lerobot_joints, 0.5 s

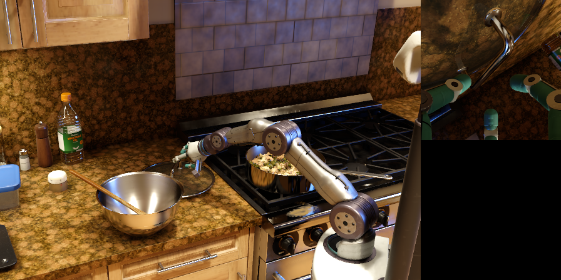R joints 22 51 64 11 -19, 665 -243 95, 75 -30 -59, 64 10 76, 44, tips 0 -29 123, 24 14 123, -25 14 123. Torso joints 597. Camera 57 1239 869, 30 -87 -40, -94 -33 2
{"j1.pos": 22.0, "j2.pos": 51.2, "j3.pos": 64.5, "j4.pos": 10.7, "j5.pos": -19.1, "grip.pos": 37, "thumb_x.pos": 0.0, "thumb_y.pos": -29.2, "thumb_z.pos": 123.4, "index_x.pos": 24.4, "index_y.pos": 14.1, "index_z.pos": 122.9, "middle_x.pos": -24.5, "middle_y.pos": 14.2, "middle_z.pos": 123.3, "t1.pos": 596.5}

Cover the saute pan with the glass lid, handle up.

{"j1.pos": 21.7, "j2.pos": 63.4, "j3.pos": 45.6, "j4.pos": 16.5, "j5.pos": -17.1, "grip.pos": 37, "thumb_x.pos": 0.0, "thumb_y.pos": -29.7, "thumb_z.pos": 123.2, "index_x.pos": 24.2, "index_y.pos": 13.9, "index_z.pos": 122.7, "middle_x.pos": -24.3, "middle_y.pos": 13.7, "middle_z.pos": 122.8, "t1.pos": 596.6}
